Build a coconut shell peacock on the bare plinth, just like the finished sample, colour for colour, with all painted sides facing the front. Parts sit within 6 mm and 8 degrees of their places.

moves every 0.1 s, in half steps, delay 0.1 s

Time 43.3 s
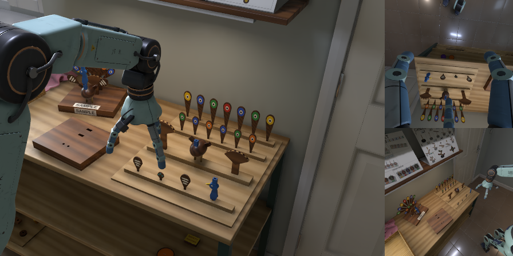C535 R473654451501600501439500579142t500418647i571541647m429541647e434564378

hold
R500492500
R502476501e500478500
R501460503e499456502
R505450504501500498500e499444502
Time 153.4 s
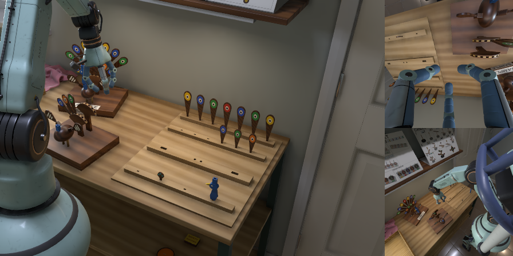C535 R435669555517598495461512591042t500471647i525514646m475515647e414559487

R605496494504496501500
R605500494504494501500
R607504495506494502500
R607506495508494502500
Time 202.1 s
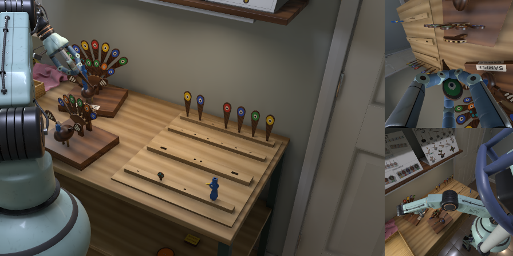C535 R394670586559578481466546582000t500494645i506502645m490506646e383595517

R416538492494502494500
R448546485497502497500
R476550482t500510494i486493490m515491490
R499538485498500499500m515491491
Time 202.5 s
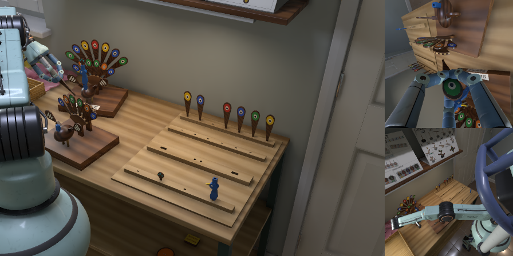C535 R379678583562575477470550581000t500494645i506502645m490506646e372611520

R507522490
R508510494
hold
hold
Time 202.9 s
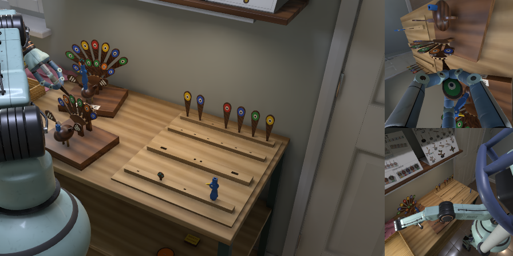C535 R380682581563574476470551580000t500493645i506503645m490506646e372610519

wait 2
R502502501
R503506503
R505510504501502503500
R505510504501504503500
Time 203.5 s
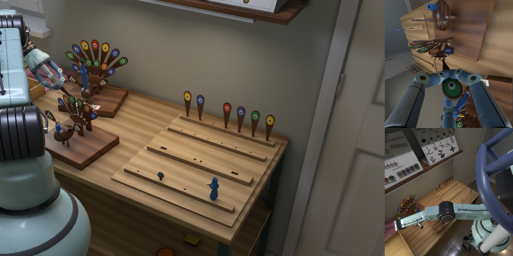C535 R380683582562575476470551581000t500493645i506503645m490506646e372611520

R506508502
R504508499
R505506497
R505504497
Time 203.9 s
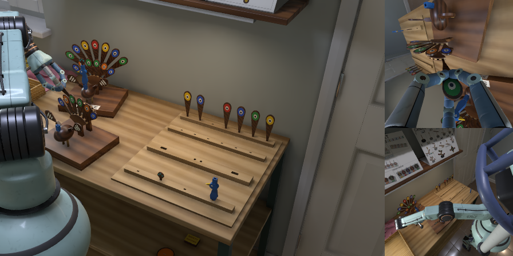C535 R382685582561575476471550581000t500493645i506503645m490506646e373611520

R503502497
R503502497
R504504499
R507504504500498500500
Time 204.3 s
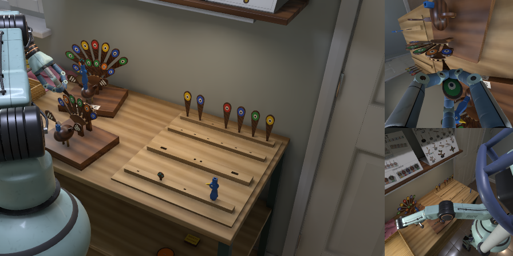C535 R383686581561575476470550581000t500493645i506503645m490506646e374610520

R508502507
R508502507501498498500
R509504505503498499500
R508506501
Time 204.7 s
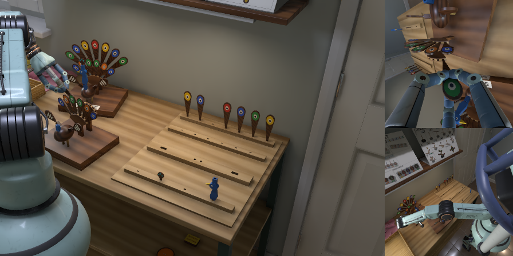C535 R384686583562575477470550581000t500493645i506502645m490506646e374611520

R507506498500498500500
R508504496
R508504496
R505504497
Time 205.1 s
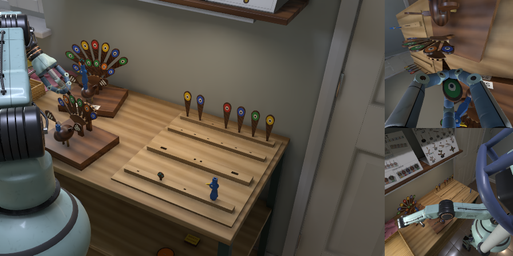C535 R386687582562575478469550581000t500493645i506502645m490506646e375609520

R503504497
R499502496
R497500495
R496500494
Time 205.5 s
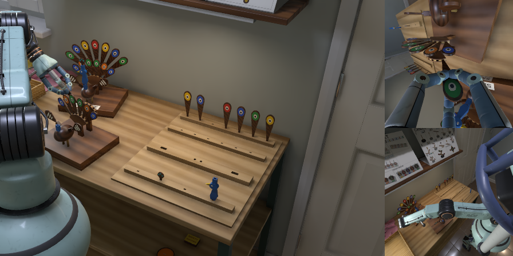C535 R386688581562575478469550581000t500494645i506502645m490506646e375608520

R497500495
hold
hold
hold
